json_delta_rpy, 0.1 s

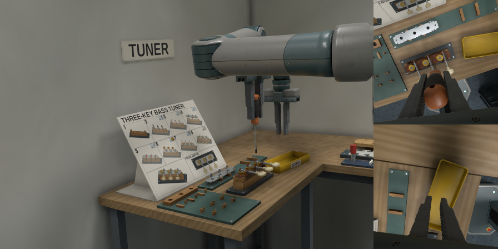R 475 -388 131, -1 0 -100, -99 14 1, 18. L 505 -149 237, 0 0 -100, -34 -94 0, 33. Base. Camera 67 1153 475, 47 -86 -19, -88 -46 -6

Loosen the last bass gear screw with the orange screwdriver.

{"right": {"position": {"x": 3.9, "y": 28.1, "z": -7.2}, "rotation": {"roll": -0.4, "pitch": 0.0, "yaw": -0.1}}, "left": {"position": {"x": -0.2, "y": 27.5, "z": 4.5}, "rotation": {"roll": -0.1, "pitch": -0.1, "yaw": 4.0}, "grip": 0.18}}
